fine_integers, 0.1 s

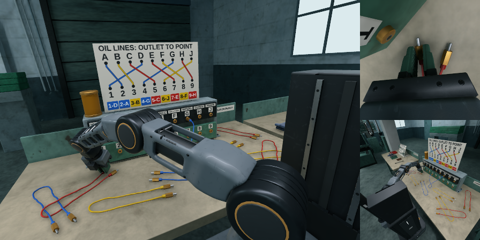R 325 -613 21, -24 -35 -90, -81 58 -1, 14. Base. Camera 294 177 452, -38 -87 -30, -91 42 -5
32456,-61315,2116,12484,-24336,2931,1446,0,0,0

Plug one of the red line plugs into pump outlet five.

32121,-61027,4504,12491,-24343,2930,0,-4,-1,0
